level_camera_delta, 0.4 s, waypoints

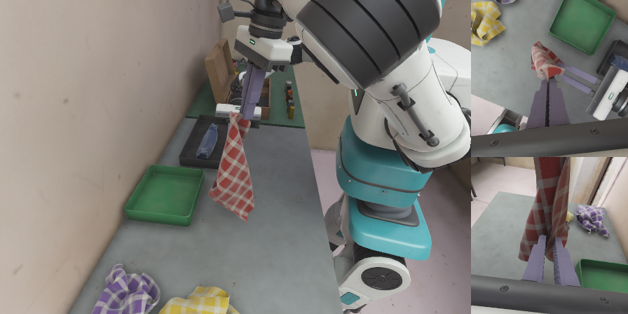R 10 426 576, -9 50 -86, -99 0 11, 14. L 36 266 542, -14 99 2, -47 -8 88, 2. Base. Camera 624, 2 58 81, 100 -4 0

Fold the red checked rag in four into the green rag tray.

R500500499500500500486 L500500500500500500498 B500500500
